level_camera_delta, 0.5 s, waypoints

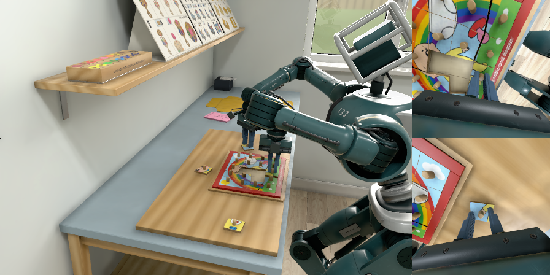R 190 589 1394, 0 100 -1, -51 1 86, 30. L 251 581 1142, -2 100 -4, 98 1 -20, 10. Base. Camera 1409, 1 38 93, 100 -2 0

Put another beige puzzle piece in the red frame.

R500500500 L500505499506500498490 B500500500
